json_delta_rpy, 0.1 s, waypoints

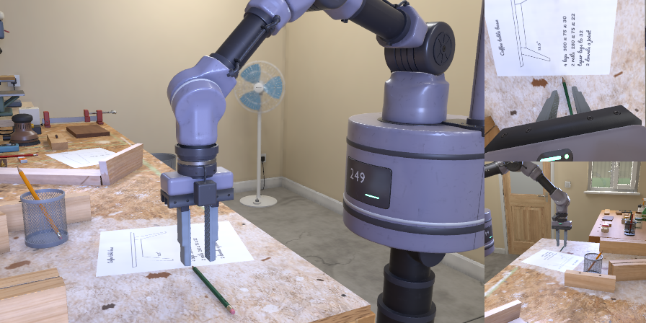R 601 98 39, 0 -1 -100, -100 0 0, 32. Camera 863 793 368, -43 -87 -22, -90 44 0

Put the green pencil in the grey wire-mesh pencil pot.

{"arm": {"position": {"x": 0.0, "y": -0.2, "z": -2.0}, "rotation": {"roll": 0.5, "pitch": 0.0, "yaw": -0.1}}}
